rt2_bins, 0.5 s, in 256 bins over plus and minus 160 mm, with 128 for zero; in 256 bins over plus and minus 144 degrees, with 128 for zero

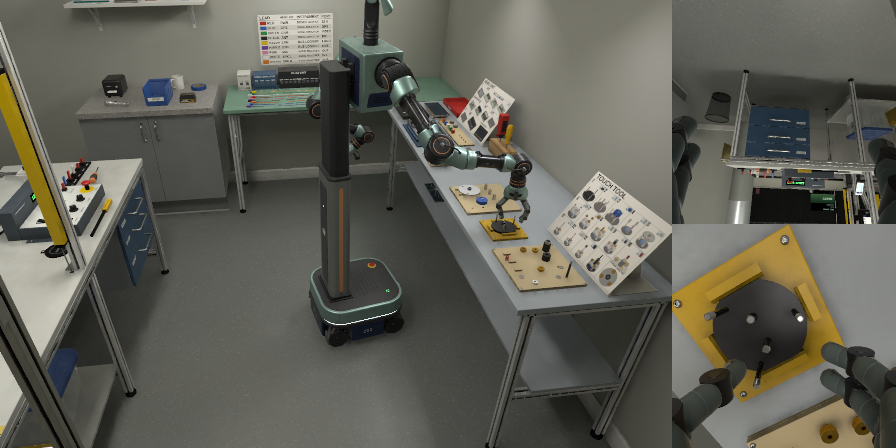R 456 -581 934, 5 -1 -100, 81 -59 4, 57, tips 0 -38 146, 12 36 147, -12 36 147. L -28 298 848, -76 10 -65, -14 -99 0, 126, tips 0 75 145, 12 -74 147, -12 -74 147. Base. Camera -720 -1947 1964, 25 80 -54, 95 -30 -1

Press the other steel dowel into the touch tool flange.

0 144 122 120 128 130 128 134 128 128 128 128 128 128 128 128 128 128 128 128 128 128 128 0 128 128 128 128 128 128 128 128 128 128 128 128
